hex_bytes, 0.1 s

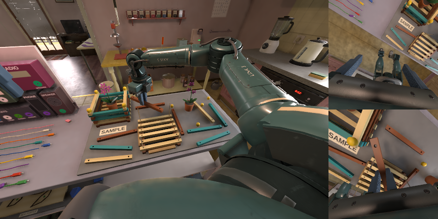R -107 354 440, 0 100 0, 52 0 85, 15. L -322 108 137, 0 100 0, 85 0 52, 110. Base. Head -31 43. Camera 513, 0 68 73, 100 0 0

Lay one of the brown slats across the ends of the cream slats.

7CF79E7D28097FB8E4FFF800800800800800800000800800800800800
